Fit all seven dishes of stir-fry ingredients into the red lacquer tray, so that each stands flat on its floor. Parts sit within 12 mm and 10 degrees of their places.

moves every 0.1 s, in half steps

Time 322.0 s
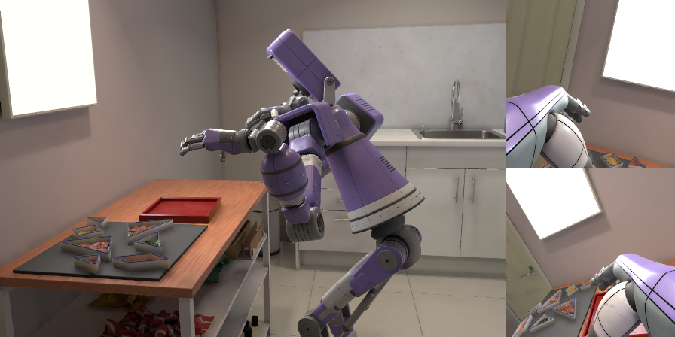C511 R507549736474549417403488523096t515488623i521606624m504606625r487607622e569599782 L463550597450554568586541531096t515512623i521394624m504394625r487393622e533603589

hold
R500500498t500506501i500494501m500494500r500494500
R497502494t500511501i500489501m500488500r500488500
Rt500511501i500488501m500488500r500488500
R498502498t500512500i500488500m500488500r500488500
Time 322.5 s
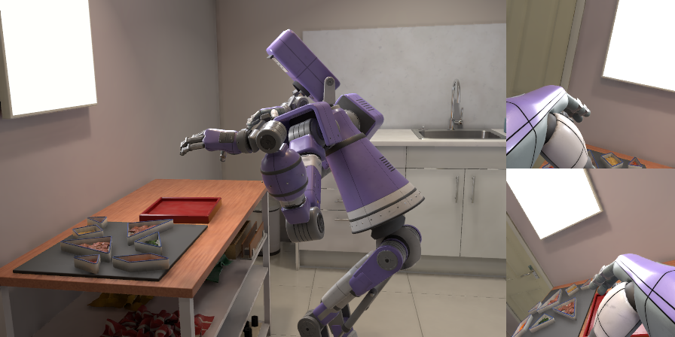C511 R506550736474549417403488523082t515498624i521595626m504596625r488596622e569600782 L463550597450554568586541531096t515512623i521394624m504394625r487393622e533603589

Rt500512500i500489500m500488500r500488500
Rt500512500i500489500m500488500r500488500
Rt500512500i500489500m500488500r500488500
Rt500511500i500489500m500488500r500488500 B500501502
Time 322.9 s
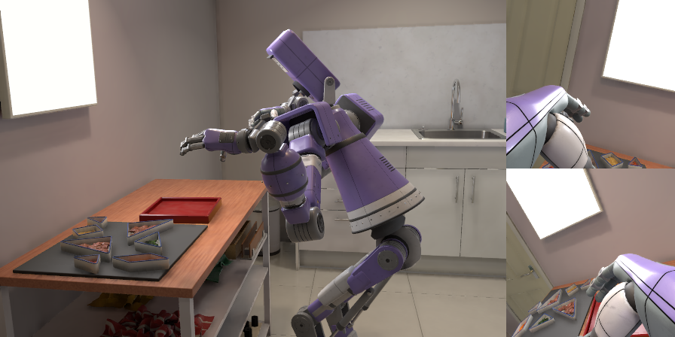C511 R506550736474549417403488523054t515512624i521581626m504581625r488581622e569600782 L463550597450554568586541531096t515512623i521394624m504394625r487393622e533603589

Rt500510500i500488500m500488500r500488500 B501504508
Rt500509500i500487500m500488500r500488500 B502507517
Rt500509500i500489500m500489500 B503511526
Rt500510500m500495500r500495500 B503515535
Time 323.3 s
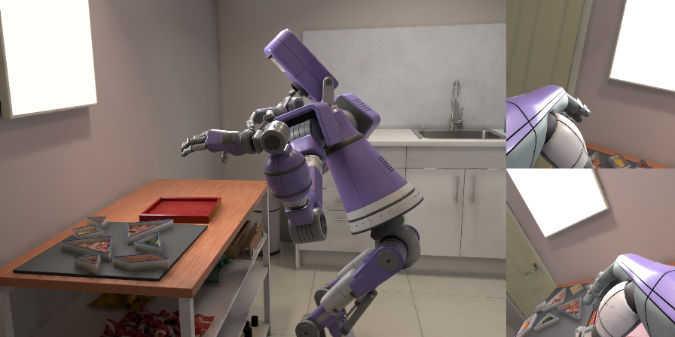C511 R501550730478549415402488518027t515524625i521565626m504566626r488566622e561600779 L465550590447554565585541535096t515512623i521394624m504394625r487393622e535603585

Rt500502499i500496499r500496500 B504519542
Rt501512496i500491497m500495498 B504522549
Rt500503500i500499500m500498500 B505526557
Rt500507499i500497499m500498499 B505528562
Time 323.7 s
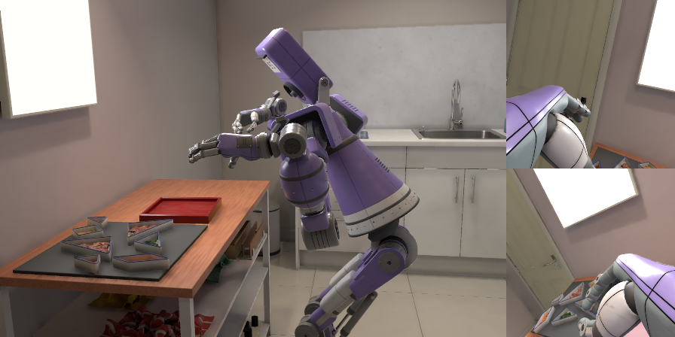C511 R490550713489549413401488506012t516533623i521558624m504562625r488563622e540600768 L472550570439554558580541545096t515512623i521394624m504394625r487393622e543603572

Rt501511497i500495498m500497499 B505530568
Rt500497501i500502501m500500501 B506532573
Rt499494502i500505502m500502501 B506534577
Rt499492503 B506534577
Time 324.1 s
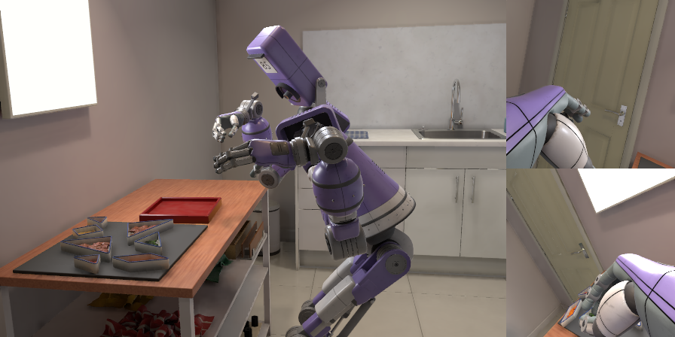C511 R474550678510549413402488482011t515534623i521560625m504561625r488563622e512600746 L490550534427554542566540563096t515512623i521394624m504394625r487393622e557603555

B506536581
Ri500501500 B506536581
B506536581
B506535580
